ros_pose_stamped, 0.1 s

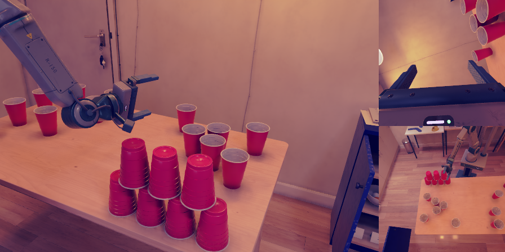R 612 -176 324, 99 12 -4, -7 25 -97, 110. Base. Camera 133 -866 620, 62 66 -43, 74 -67 3
pose: {position: {x: 0.6116, y: -0.1763, z: 0.3235}, orientation: {x: -0.472, y: 0.545, z: -0.388, w: 0.574}}
gripper: {position: 0.1098}
base: {forward: 0.0000, left: 0.0000, turn_left: 0.000}

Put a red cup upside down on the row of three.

pose: {position: {x: 0.6472, y: -0.1554, z: 0.3028}, orientation: {x: -0.561, y: 0.472, z: -0.501, w: 0.460}}
base: {forward: 0.0001, left: 0.0000, turn_left: 0.000}
